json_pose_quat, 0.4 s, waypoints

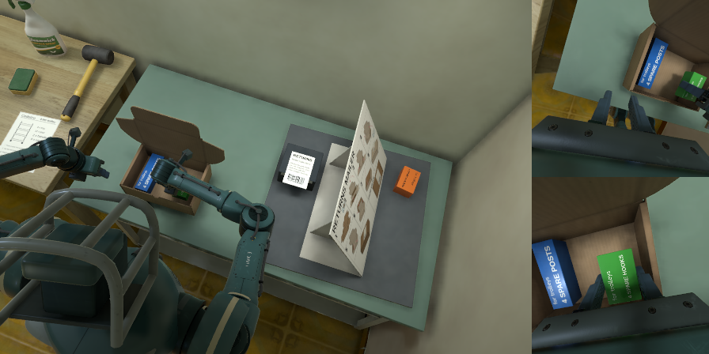R 437 123 74, 25 2 -97, 9 -100 1, 52. L 344 345 157, 24 -11 -96, 19 -97 16, 31. Base. Camera 27 -282 1262, 42 13 -90, 38 -92 5
{"right": {"position": [0.437, 0.123, 0.074], "rotation": [0.002, -0.991, -0.043, -0.129], "gripper": 0.052}, "left": {"position": [0.344, 0.345, 0.157], "rotation": [0.069, 0.985, 0.107, 0.117], "gripper": 0.031}, "base": [0.000, 0.000, 0.000]}

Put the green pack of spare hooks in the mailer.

{"right": {"position": [0.437, 0.123, 0.028], "gripper": 0.059}}
